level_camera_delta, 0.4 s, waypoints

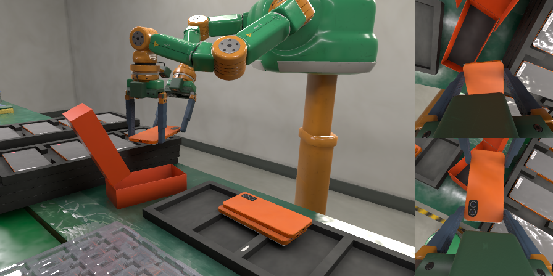R -104 210 857, -23 81 -54, -93 -1 37, 75. L -149 208 745, -3 100 -1, -93 -2 37, 75. Camera 331, 0 27 96, 100 -1 0

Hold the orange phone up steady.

R501456500500500500490 L501457501500500500490
